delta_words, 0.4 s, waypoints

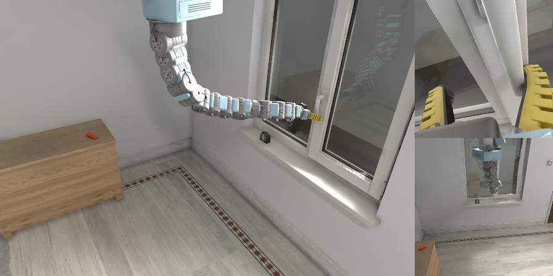R 587 778 1621, 77 32 56, 56 8 -82, 92. Base. Camera 1104, 0 50 86, 100 -1 0

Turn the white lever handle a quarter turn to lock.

R left 11 down 1 away 20 tipaway 0 B500500500
